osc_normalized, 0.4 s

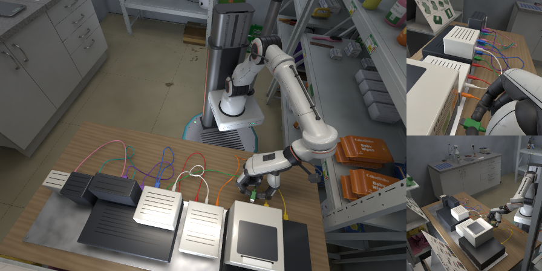R 683 -171 107, 40 -15 -90, -50 -86 -7, 3, tips 26 49 155, 26 81 157, 9 65 88, -15 62 79, -32 59 72. Base. Camera 854 -434 810, -54 18 -82, 24 97 5

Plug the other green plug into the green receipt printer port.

[-0.108, -0.069, 0.003, -0.017, -0.009, 0.102, 1.00, 0.000, 0.000, 0.000, 0.000, 0.000, 0.000, 0.000, 0.000, 0.000, 0.000, 0.000, 0.000, 0.000, 0.000, 0.000, 0.000, 0.000, 0.000]
